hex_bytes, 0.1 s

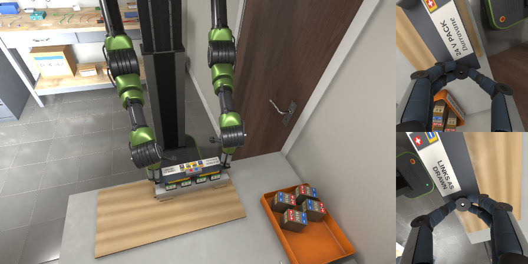R -139 742 451, -1 100 0, 0 0 -100, 19, tips 0 -18 144, 12 18 145, -12 17 145. L 155 742 531, -1 100 -1, 26 1 97, 19, tips 0 19 144, 12 -18 145, -12 -16 145. Base. Camera 901, 3 73 68, 100 -4 0

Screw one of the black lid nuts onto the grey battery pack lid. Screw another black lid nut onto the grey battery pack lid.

80A8087FF80C811A66F948008008008008008008008008007FF8028097FE808A62F73800800800800800800800800800800800800
